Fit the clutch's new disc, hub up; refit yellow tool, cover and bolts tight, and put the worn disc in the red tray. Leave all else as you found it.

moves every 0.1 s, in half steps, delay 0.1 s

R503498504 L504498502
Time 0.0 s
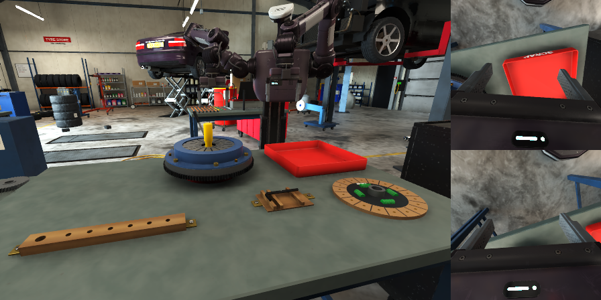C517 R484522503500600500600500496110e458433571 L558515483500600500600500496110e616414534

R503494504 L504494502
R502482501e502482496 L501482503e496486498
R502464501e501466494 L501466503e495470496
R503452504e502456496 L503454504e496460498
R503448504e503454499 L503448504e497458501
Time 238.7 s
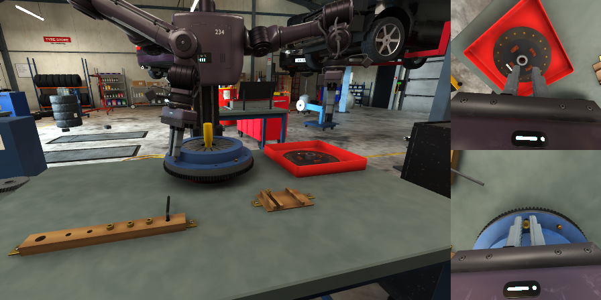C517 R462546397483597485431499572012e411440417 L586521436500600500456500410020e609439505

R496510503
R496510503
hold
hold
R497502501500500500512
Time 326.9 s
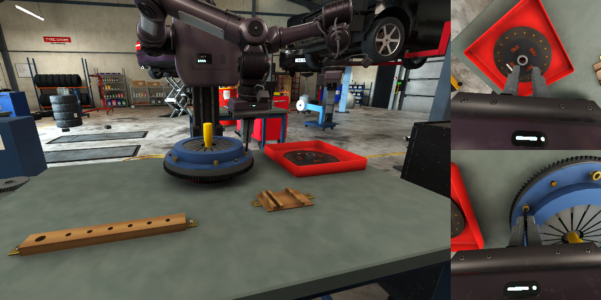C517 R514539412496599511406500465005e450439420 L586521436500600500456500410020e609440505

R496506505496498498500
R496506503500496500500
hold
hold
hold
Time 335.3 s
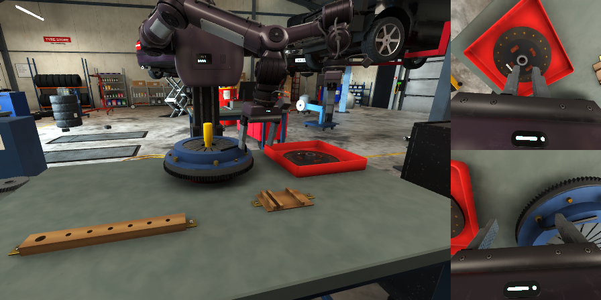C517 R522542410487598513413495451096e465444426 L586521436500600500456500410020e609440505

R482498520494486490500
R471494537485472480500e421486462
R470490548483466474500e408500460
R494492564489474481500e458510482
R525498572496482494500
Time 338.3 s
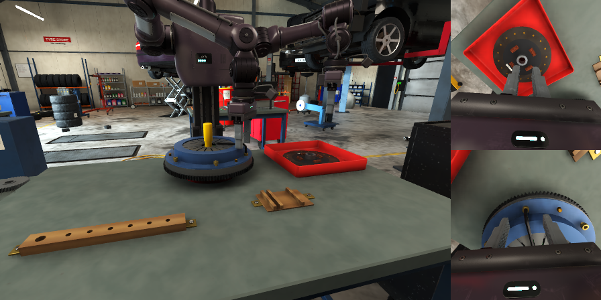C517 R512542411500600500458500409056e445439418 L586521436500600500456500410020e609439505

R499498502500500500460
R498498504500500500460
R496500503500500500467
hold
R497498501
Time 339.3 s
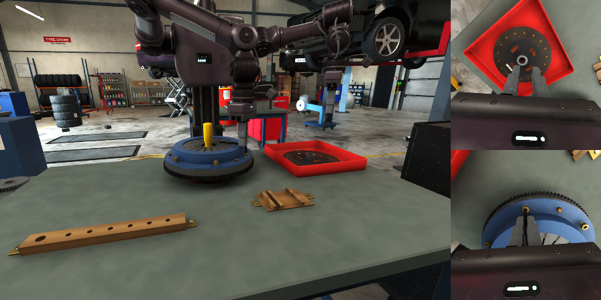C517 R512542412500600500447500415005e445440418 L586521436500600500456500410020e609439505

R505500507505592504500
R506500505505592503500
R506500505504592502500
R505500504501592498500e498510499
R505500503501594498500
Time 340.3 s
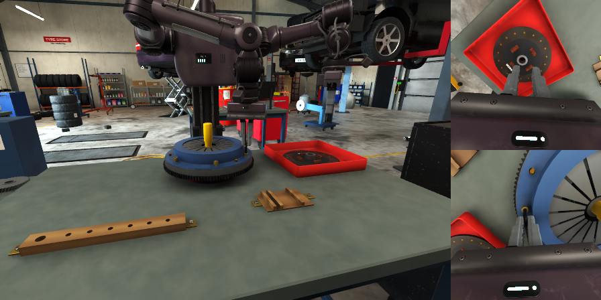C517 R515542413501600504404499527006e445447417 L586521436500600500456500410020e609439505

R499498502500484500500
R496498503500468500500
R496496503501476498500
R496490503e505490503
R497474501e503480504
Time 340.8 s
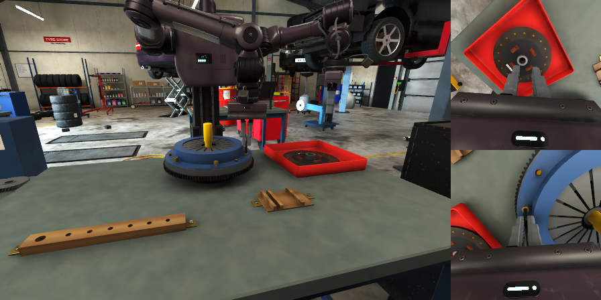C517 R515542413500600505401499512005e446446417 L586521436500600500456500410020e609439505

R495460496500504500500
R486460460500526500500e492474503
R474466425500548500500e488478501
R452480415500558500500e469494494
R433494426500558500500e452504490
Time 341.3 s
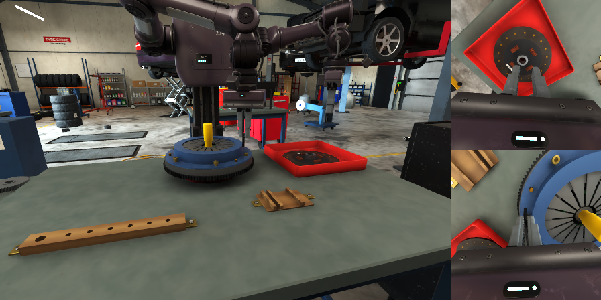C517 R510532399501600504409499541005e440439417 L586521436500600500456500410020e609440505

R417500447500558500500
R413500469500554500500
R444498487500534500500
hold
R501498503
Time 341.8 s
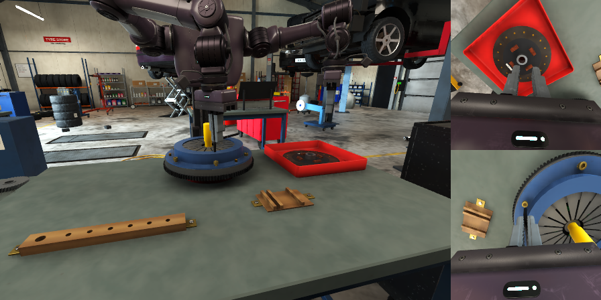C517 R493533391503600504431500572005e426441415 L586521436500600500456500410020e609440505

hold
hold
hold
hold
R495498502
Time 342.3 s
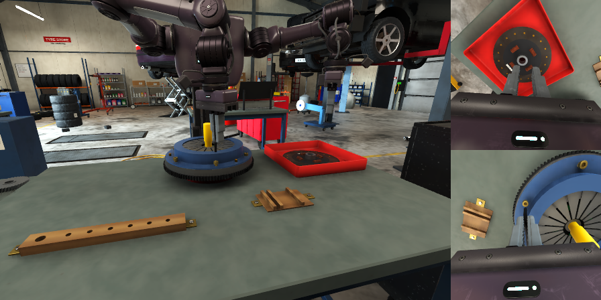C517 R494533391503600504431499572005e426441415 L586521436500600500456500410020e609440505

R496498503
hold
hold
hold
R497516501511496485500
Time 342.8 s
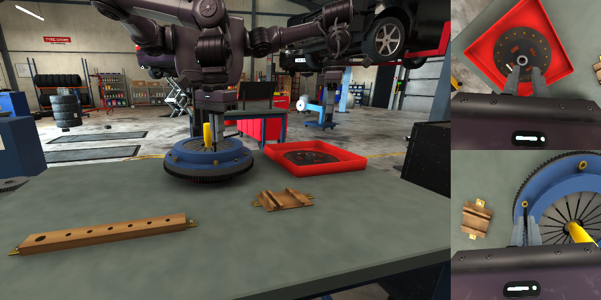C517 R494533391503600504430499572005e426441415 L586521436500600500456500410020e609440505

R496530500524490474500
R492530498519492478500
R495520497511498487500
R497510501
R498504504501500498500
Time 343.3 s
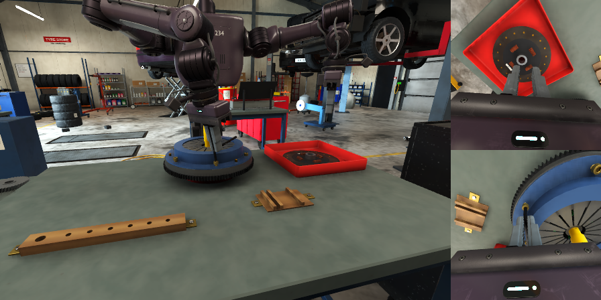C517 R493539390517597518427500569005e420447415 L586521436500600500456500410020e609440505

R496500500
R493502497499500502500
R494502499491496509500
R498502504481494516500
R500502504478504518500
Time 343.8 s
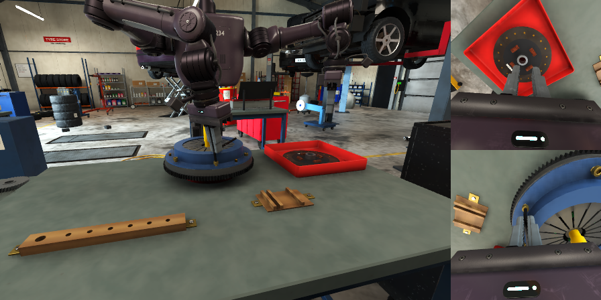C517 R493540390513598514426500567005e421447415 L586521436500600500456500410020e609440505

R502502505481512517500
R500500504489506510500
R498500504496496503500
hold
hold
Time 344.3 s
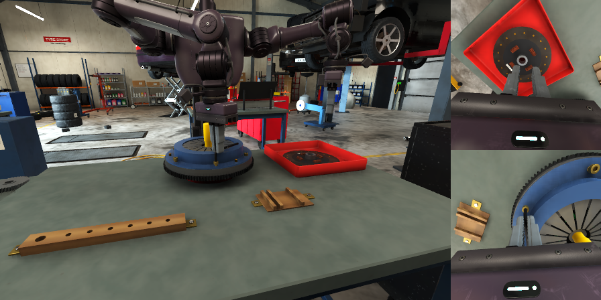C517 R494540391503600502427501569005e426445415 L586521436500600500456500410020e609440505

hold
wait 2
R499498502
R501498503
R501498503500500500500
hold
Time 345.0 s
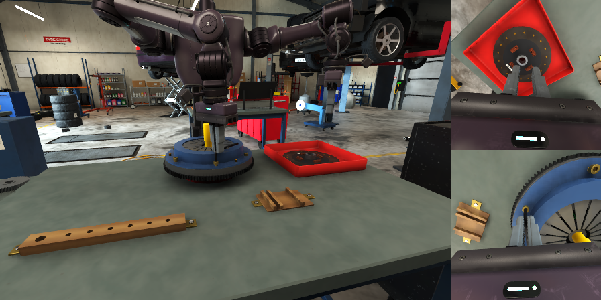C517 R494540391503600502427500569005e427445415 L586521436500600500456500410020e609440505

hold
R502500501501526498500
R503502499501556498500
R502502496499578497500e503514499
R502502496501586498540e504500500
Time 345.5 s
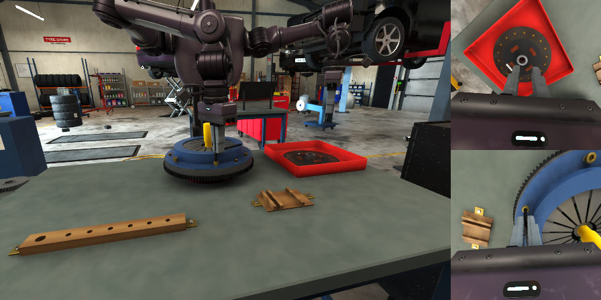C517 R494540390503600502443500582005e427447415 L586521436500600500456500410020e609440505

R501500498501558498540
R499500502500520500540
R499500502500502500540
R499500502501498498540
R498500504499498497540
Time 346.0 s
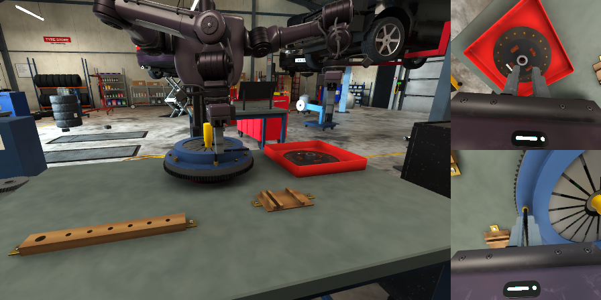C517 R495541389503600500482500598013e427446415 L586521436500600500456500410020e609440505

R496498503498500499540
R495498502500500500540
R497498501500500500540
hold
hold
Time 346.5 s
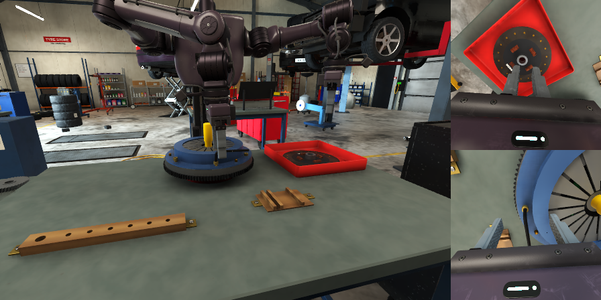C517 R495541390504600500481501598092e427447415 L586521436500600500456500410020e609440505

hold
hold
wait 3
R522500468498500504500
R544500437495498506500
R541500438496494505500
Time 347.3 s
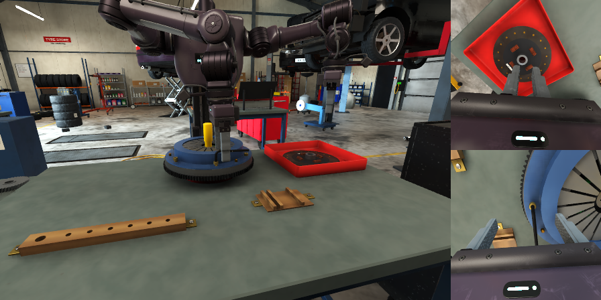C517 R498541384502600499481501598096e431447415 L586521436500600500456500410020e609440505

R523500447499490502500
R489500448498488499500
R459498452498486499500
R435500482498486499500
R433500524498486499500e427482490
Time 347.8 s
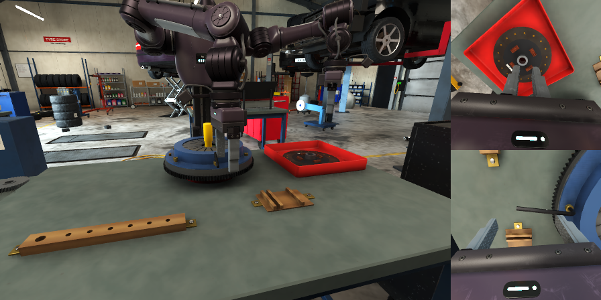C517 R498541370500600498471502596096e443448416 L586521436500600500456500410020e609439505

R456496554500486500500e438478495
R493492570500488500500
R538494560500486500500
R566500538502486501500
R572502501502486501500
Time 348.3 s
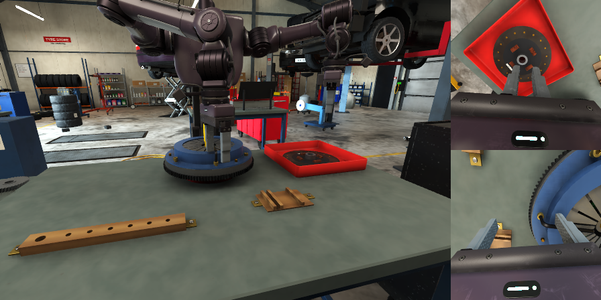C517 R496541383501600497458503591096e431444415 L586521436500600500456500410020e609440505

R557502463500488500500
R523500442501488498500
R482500440499486497500
R445498467498486499500
R427498500498486499500
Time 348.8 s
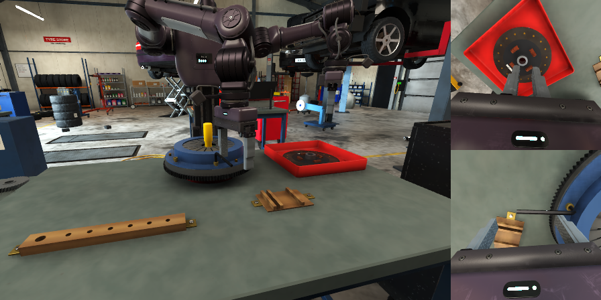C517 R501541372501600498446502584096e443447417 L586521436500600500456500410020e609439505

R440498524498486499500e440482491
R463498536500488500500e461484497
R484496532
R498494528500496500500
R510496534500488500500
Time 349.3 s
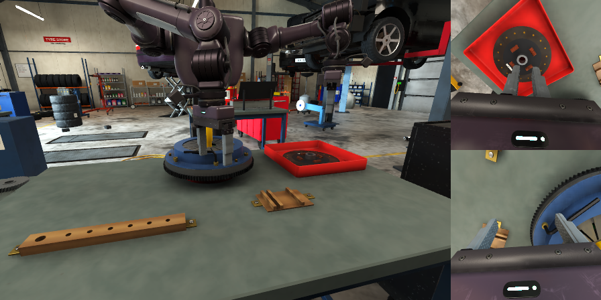C517 R492541378502600498439503579096e432443415 L586521436500600500456500410020e609440505

R523500544502478501500
R548500543500480500500
R570500529500484500500
R569500500500486500500
R551500471500486500500
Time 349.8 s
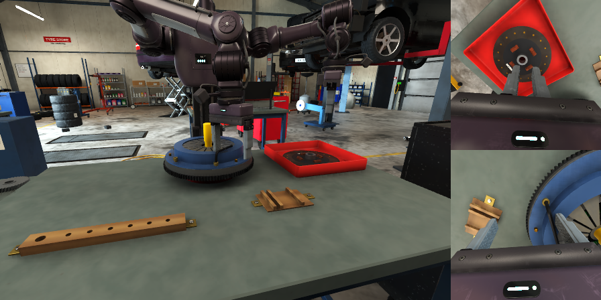C517 R506541386501600498426502567097e443443417 L586521436500600500456500410020e609440505

R520500450500488500500
R486500442503488499500
R447504457513486495500
R425508482526488492500
R434510508530494492500
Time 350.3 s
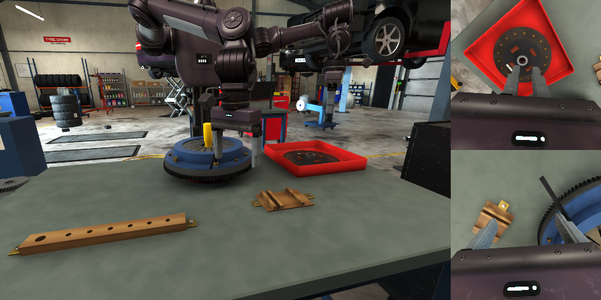C517 R501543374504599510418497557096e446447417 L586521436500600500456500410020e609440505

R459510529527498495500
R480506533514498498500
R492500527505500498500
R495494524
R496490522500500500500
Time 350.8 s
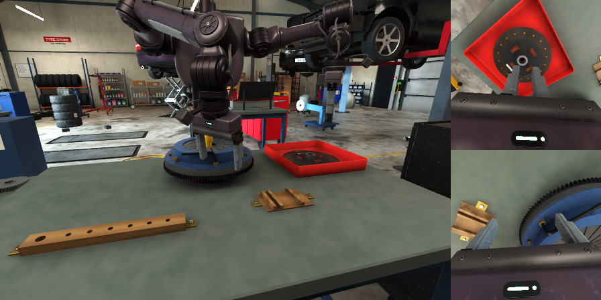C517 R495544380506597523417493555096e442448416 L586521436500600500456500410020e609440505

R496492513
hold
R498498504
hold
R501498507497498501500
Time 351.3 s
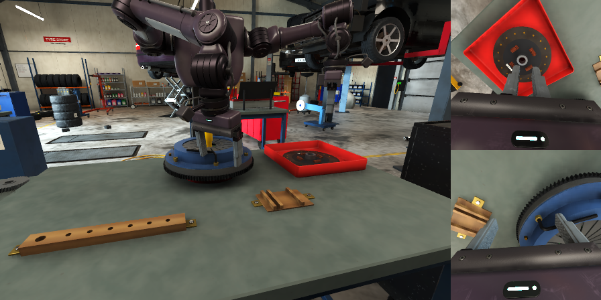C517 R495543382506597522417492555096e439447416 L586521436500600500456500410020e609440505

R509494527479482503500
R521488550459464503500
R540486550462464502500
R568492530482476500500
R572500492496484498500
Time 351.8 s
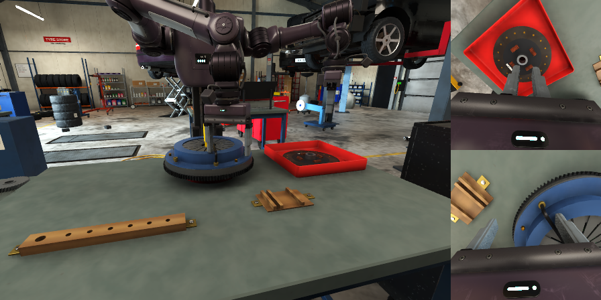C517 R503541391502600499407502536096e436441416 L586521436500600500456500410020e609440505

R548504450500488500500
R496504429507504499500
R434504429519530498500
R410508457526534497500
R429510504531518495500
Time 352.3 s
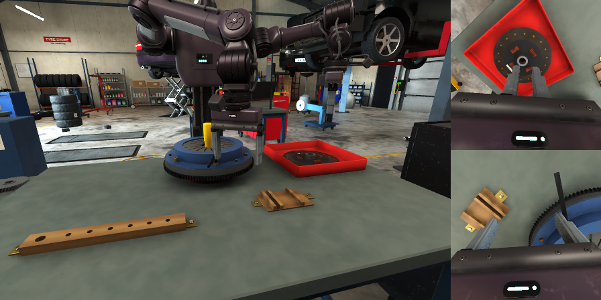C517 R501543376504599511411498545096e446447417 L586521436500600500456500410020e609440505

R462508533527504495500
R486502533
R496498527
R498492523
R496492518
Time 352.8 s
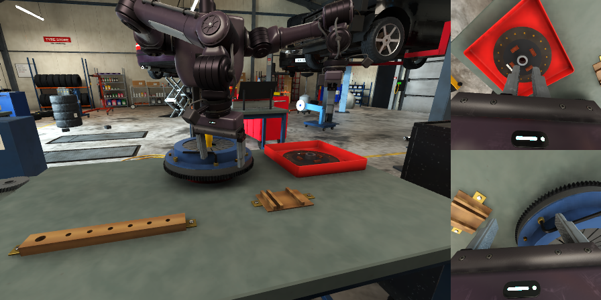C517 R497543383506597522411495546096e440448416 L587521436500600500456500410020e609440505

R495494511
hold
hold
hold
R506496529478470500500e477488498
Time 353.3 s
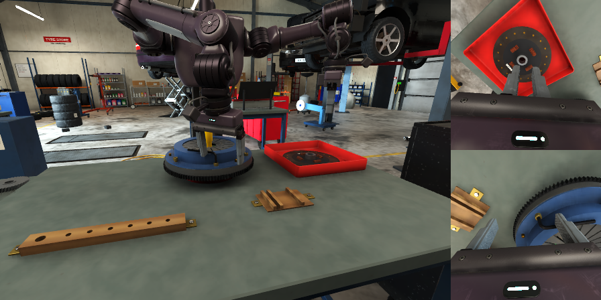C517 R496543384506597522411495546096e439448416 L586521436500600500456500410020e609440505

R514490555456436499500e453480495
R523488564461434497500
R531494555481446498460
R514500531497466501460
R480502499502486501460
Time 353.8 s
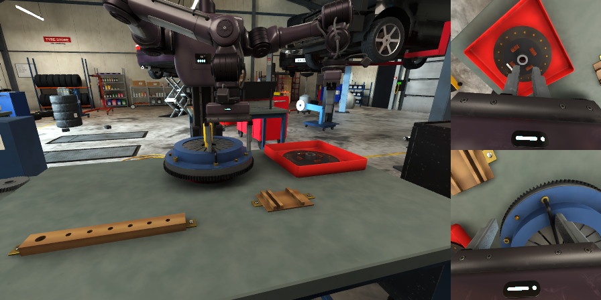C517 R502541396501600499400501498094e435443416 L586521437500600500456500410020e609440505

R454502480502498501460
R444500478499500502460
R458500486499500502460
R483498499500502500460
R498498504500502500460
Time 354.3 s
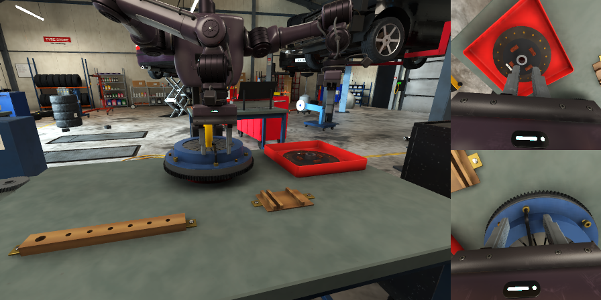C517 R492542392500600500400500497043e428442415 L586521436500600500456500410020e609440505

R501500503500500500460
R497500501500500500472
hold
hold
hold
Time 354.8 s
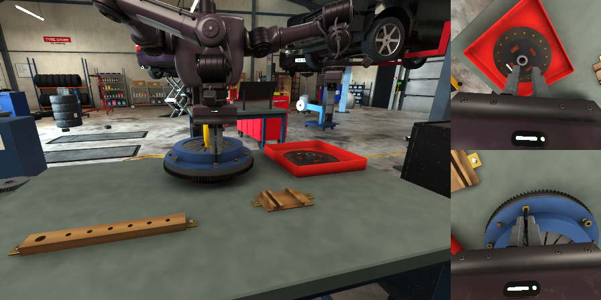C517 R492542392500600500400500497005e428442415 L586521436500600500456500410020e609440505

hold
R502498501503540499500
R506498501504578497500
R507500499504590495500
R506500496504592495500
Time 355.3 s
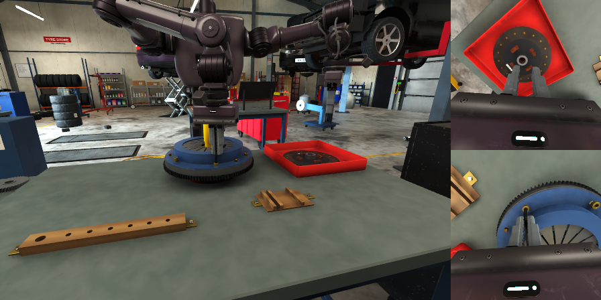C517 R493542392501600501406501535005e427445415 L586521436500600500456500410020e609440505

R504500495502592496500e498510499
R504500495501592498500e504500500
R503500495501594498500
R503500495501588498500e504504500
R501500498501556498500
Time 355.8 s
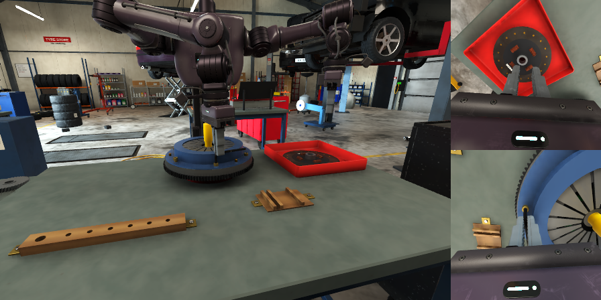C517 R495542390504600500466501594005e426449414 L586521436500600500456500410020e609439505

R500500500500522500500
hold
hold
R499498502498484499500
R498498504498468499500e506490501
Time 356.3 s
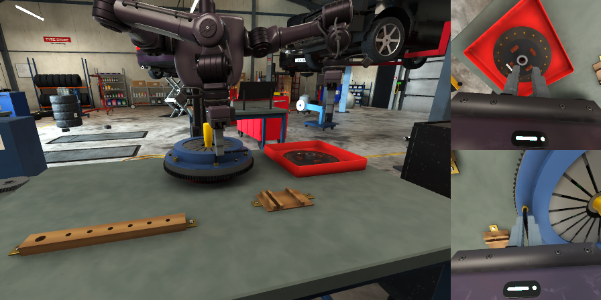C517 R495542390504600500479501598006e426448414 L586521436500600500456500410020e609440505

R498496504500478500500
R498490504
R498474504
R490458502501496498500
R454460494501480498500
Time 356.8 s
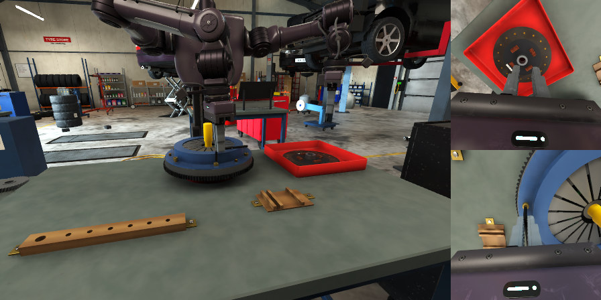C517 R495538390504600500466501594005e426445415 L586521436500600500456500410020e609440505

R414468490500466500500
R395482505500460500500e417474516
R397494526500458500500e419478521
R411498551500456500500
R427500565500460500500
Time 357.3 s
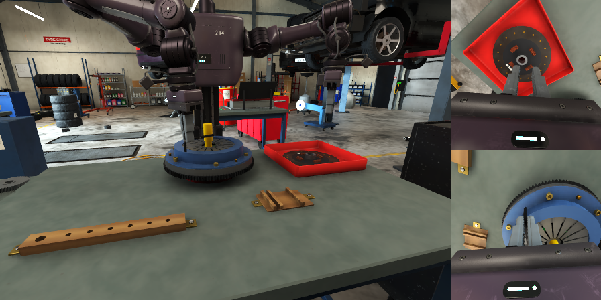C517 R470533394505600502433502574005e402438420 L586521436500600500456500410020e609440505

R457500544499476502500
R486500515
hold
hold
hold
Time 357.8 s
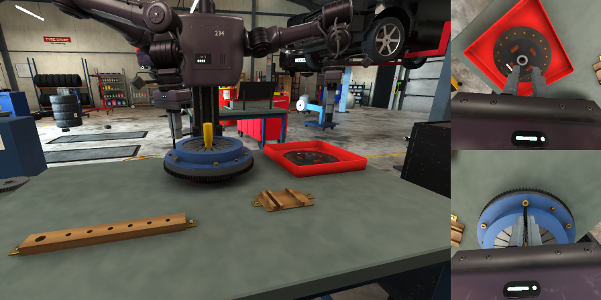C517 R464533400504600502425501566005e396438422 L586521436500600500456500410020e609440505

hold
R496514500515498487500
R496530498529498476500
R493530497524500478500
R495520497513500486500
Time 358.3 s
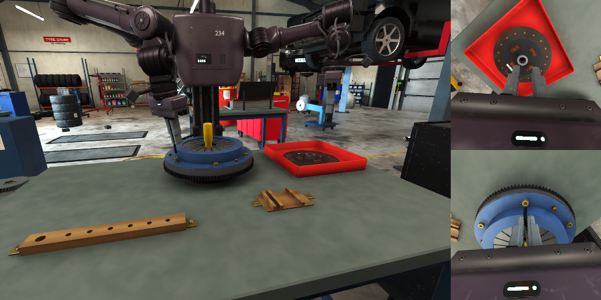C517 R464538399516597517425501566005e393443423 L586521436500600500456500410020e609440505

R497510501
R499504502
R496502498
R495502497499500502500
R496502500492498507500
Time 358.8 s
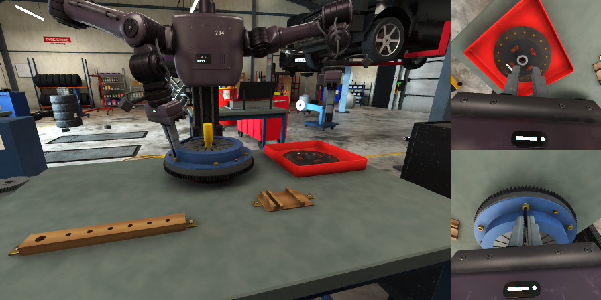C517 R463539399518597519425501566005e392444423 L586521436500600500456500410020e609440505

R499502502481496516500
R502502505477502520500
R502502505479510516500
R502500505487506509500
R500500504496498503500
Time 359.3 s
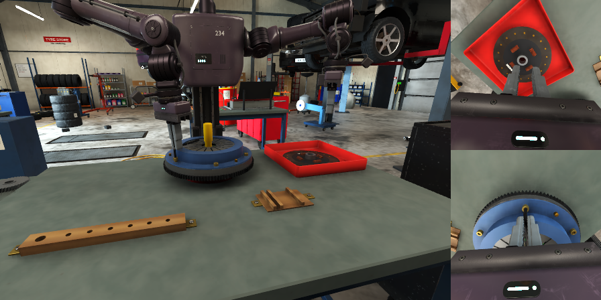C517 R464540400505600503426501568005e396442421 L586521436500600500456500410020e609440505

R499500502500496500500
hold
hold
R500500500500526500500e505498498
R501502498500556500500
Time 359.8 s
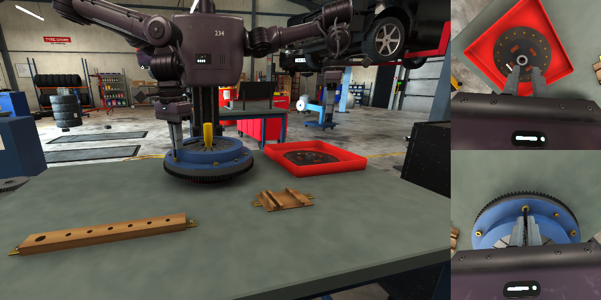C517 R464540400504600503427501568005e397442421 L586521436500600500456500410020e609440505

R502502496500578500500
R503502495501586498540
R501500498501556498540
R500500500500518500540
R499500502500502500540
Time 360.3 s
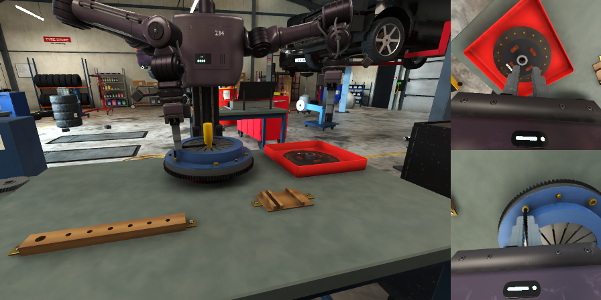C517 R465541398505600500478501598007e397445421 L586521436500600500456500410020e609440505

R499498502500500500540
R498498504501500498540
R496498503499500497540
R497500501498500499538
hold
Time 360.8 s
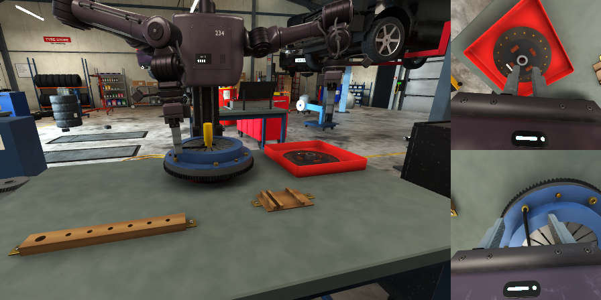C517 R465541398505600500478501598079e396445421 L586521436500600500456500410020e609440505

hold
hold
hold
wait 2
R521498470497500505500
R544498437496498509500e584492472
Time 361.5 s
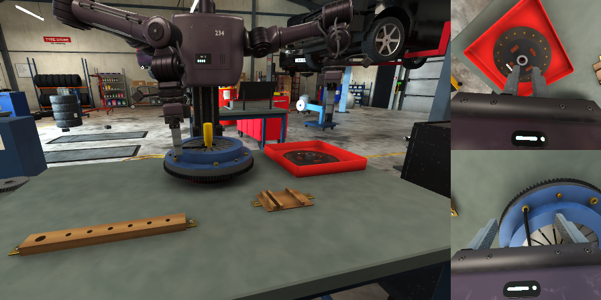C517 R466541397504600500479501598096e396445421 L586521436500600500456500410020e609440505

R544500435497494505500e582492477
R525500443499490502500
R486500447498488499500
R451498454498486499500
R431500491498488499500
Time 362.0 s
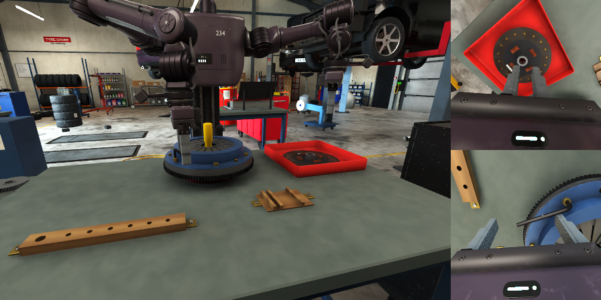C517 R471541380501600498470502596096e411444416 L587521436500600500456500410020e609440505

R436500536498488499500
R471498570500486500500
R516496578500486500500
R559496544500488500500e544496486
R582500499502488501500
